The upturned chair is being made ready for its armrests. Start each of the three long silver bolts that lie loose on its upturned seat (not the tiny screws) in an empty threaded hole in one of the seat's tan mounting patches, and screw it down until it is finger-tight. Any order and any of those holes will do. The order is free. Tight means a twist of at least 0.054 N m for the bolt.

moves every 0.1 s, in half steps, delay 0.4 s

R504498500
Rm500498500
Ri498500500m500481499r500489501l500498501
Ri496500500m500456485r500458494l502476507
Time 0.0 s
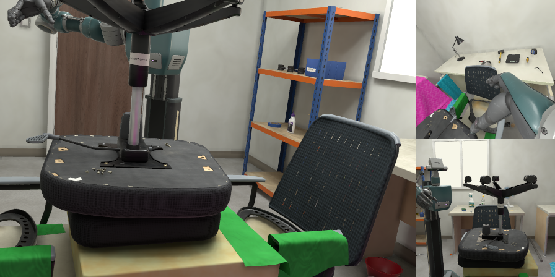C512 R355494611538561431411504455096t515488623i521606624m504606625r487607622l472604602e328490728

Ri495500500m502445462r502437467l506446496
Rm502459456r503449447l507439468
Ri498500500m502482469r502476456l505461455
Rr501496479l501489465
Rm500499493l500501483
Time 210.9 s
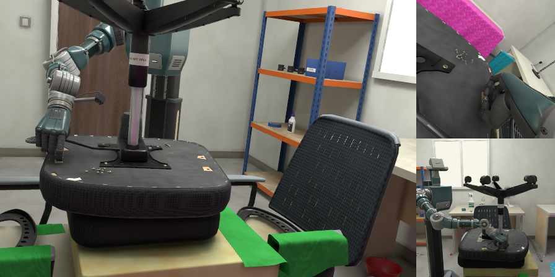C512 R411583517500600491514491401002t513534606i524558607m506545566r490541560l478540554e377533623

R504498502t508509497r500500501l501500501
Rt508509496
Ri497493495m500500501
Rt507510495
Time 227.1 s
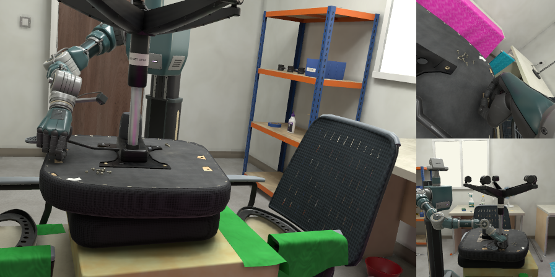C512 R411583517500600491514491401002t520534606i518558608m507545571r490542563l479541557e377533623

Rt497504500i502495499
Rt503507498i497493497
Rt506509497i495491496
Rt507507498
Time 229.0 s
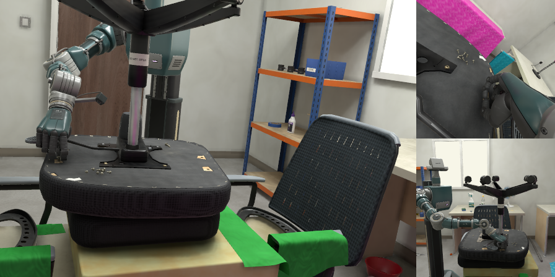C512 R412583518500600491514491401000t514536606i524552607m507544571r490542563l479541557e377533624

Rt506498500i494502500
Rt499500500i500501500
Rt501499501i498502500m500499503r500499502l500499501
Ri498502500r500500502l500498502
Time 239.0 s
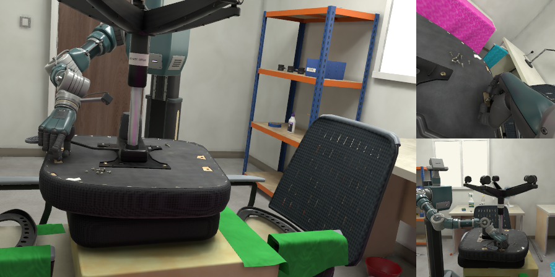C512 R413582518501600491503491400014t518526606i517568608m506543574r490540567l479539559e378534624

R502498501501470503500
R502498501501470503500
R504498502499470502500
R504500502499472502500
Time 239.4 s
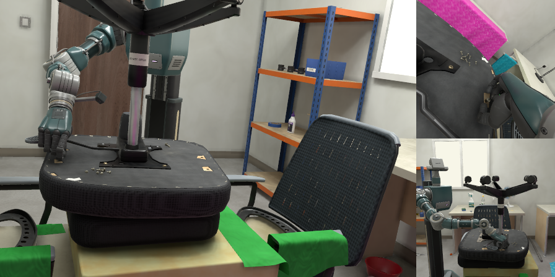C512 R413582518501600491527491404014t518526606i517568608m506543574r490540567l479539559e376533624

R501500503499482502500
hold
hold
hold
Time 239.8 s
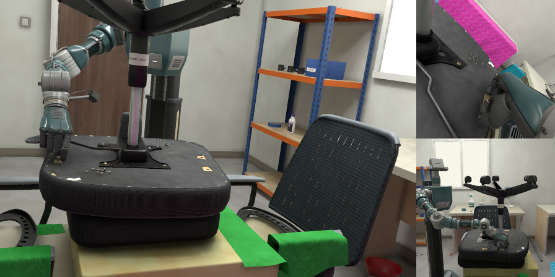C512 R413582518501600491545492411014t518526606i517568608m506543574r490540567l479539559e378531622

hold
Rt500503500i500497500
Rt500505500i500495500
hold
Ri501495500
Rt500502500i501495500
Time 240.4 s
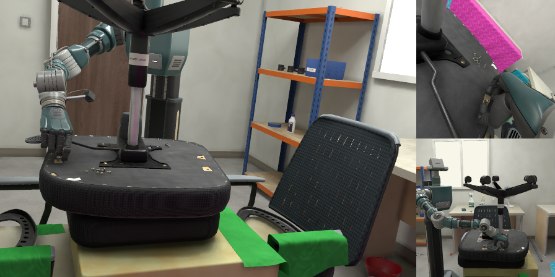C512 R413582518501600491550492414014t518527606i517567608m506543574r490540567l479539559e378531622

Ri501495500
Rt500502500i500495500
Rt500503500i500495500
Rt500504500i500495500
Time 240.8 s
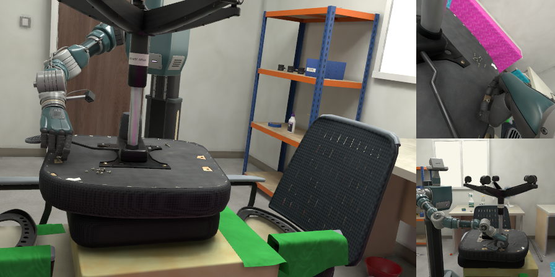C512 R413582518501600491550492414006t518531606i518561608m506543574r490540567l479539559e378531622

Ri501495500
Rt500503500i501496500
Rt500503500
Rt500503500
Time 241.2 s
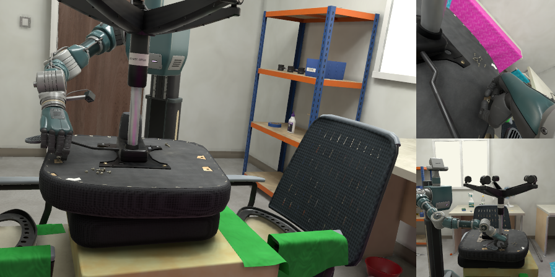C512 R413582518501600491550492413000t518535606i519555608m506543574r490540567l479539559e378531622

Rt501504497i501495496m500500499r500500499
Rt501512492i502488491m500500497r500500497l500500498
Rt503519486i504482485l501500497
Rt501514491i502487491m500500497r500500497
Rt501512494i502489493m500500497r500500497l501501497
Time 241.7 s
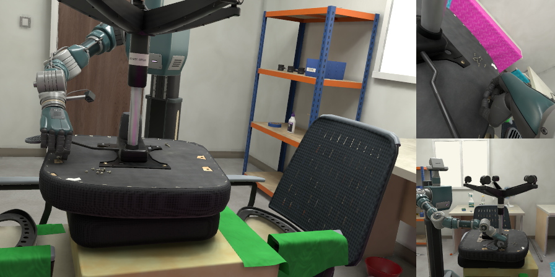C512 R413582518501600491549492413000t518537607i520551608m506543574r490540566l479539559e378531622

Rt501514492i502487491m500500497r500500497
Rt502516490i503485489m500500497r500500497l500500498
Rt502519488i504484487m500500497r500500497l500500498
Rt502521485i504482484m500500497l500500498
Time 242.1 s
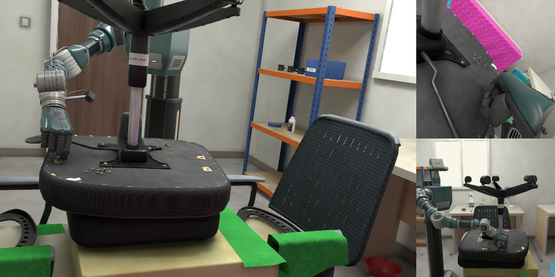C512 R413582518501600491550492414000t518539606i520549607m506543570r490540563l479539556e378531622

Rt503523483i505480482m500500497r500501497l500501498
Rm500500497l500501498
Rt503524483m500501498
Rm500501498r499501499l500501499
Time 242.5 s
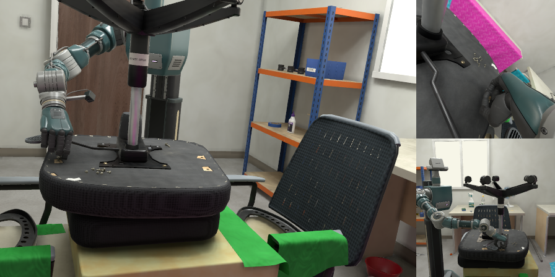C512 R413582518501600491550492414000t518539606i520548607m506544566r491540559l479540553e378531622

Ri505479481m500501499
Rr499502499
R504500502
hold
hold
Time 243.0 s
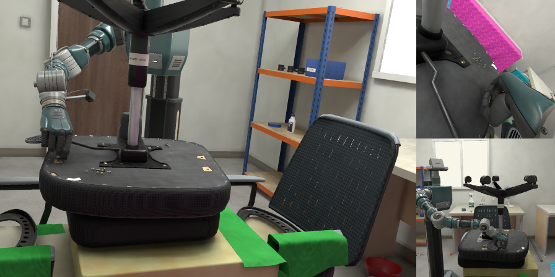C512 R413582518501600491549492414000t518539606i520548607m506545563r490542556l478542551e378531622

hold
R501498503
hold
Rt503523484i505480482r500501499
Rt502519487i504483486m500501499l500501499
Rt502515491i503486490m500501498r500501498
Rt501512493i502489492r500501499
Rm500499500
hold
Rm500500501r500500501
Ri502489492l500499501
R502500501500502500500
R502500501500506500500
R504500502500508500500
